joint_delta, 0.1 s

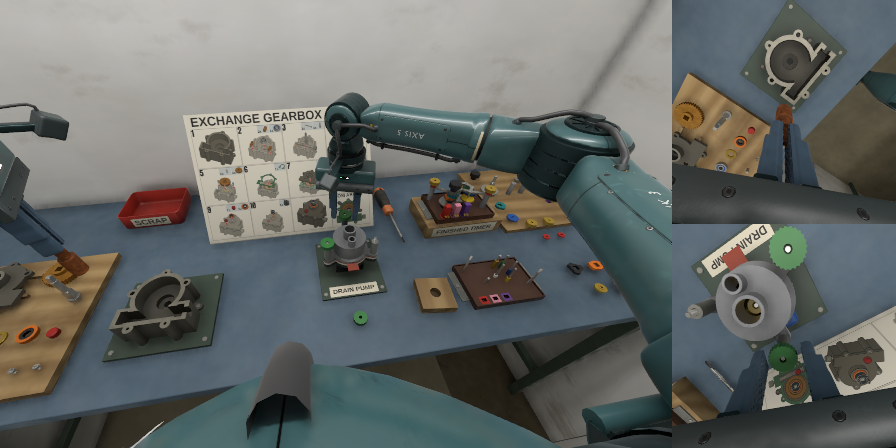R joints 88 23 -90 78 -91 89 -108, 527 -94 977, -2 0 -100, 29 96 0, 35. L joints 106 71 -89 113 -79 102 -22, 391 328 1101, 1 0 -100, -91 -42 -1, 5. Torso joints 431. Base. Head -9 45. Camera 110 -12 1362, 70 -11 -70, -15 -99 0

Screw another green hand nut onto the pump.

R500500501499500501190500 L500500500500500500500495 B500500500
